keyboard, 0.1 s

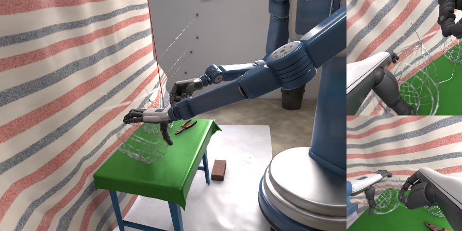R -46 512 1182, -46 67 -58, -89 -29 36, 0, tips 28 65 173, 31 82 176, 7 57 91, -14 54 83, -31 53 77. L -193 583 1051, -45 88 15, 81 47 -35, 136, tips 20 51 150, 30 -185 148, 6 -182 153, -18 -188 141, -42 -172 125. Camera 741, -5 43 90, 99 12 0

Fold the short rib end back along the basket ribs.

R> a6 r4 w3 index 0 -3 0
